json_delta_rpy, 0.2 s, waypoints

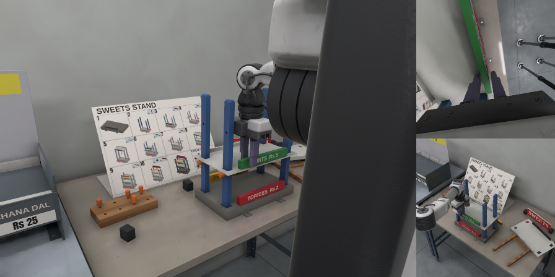R 599 -237 161, -1 0 -100, -100 0 1, 24. Base. Camera 69 283 457, 77 -56 -31, -58 -81 1

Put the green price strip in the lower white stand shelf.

{"arm": {"position": {"x": 0.0, "y": 0.0, "z": 0.3}, "rotation": {"roll": 0.2, "pitch": 0.0, "yaw": 0.0}, "grip": 0.28}, "base": {"forward": 0.0, "left": -0.1, "turn_left": 0.0}}
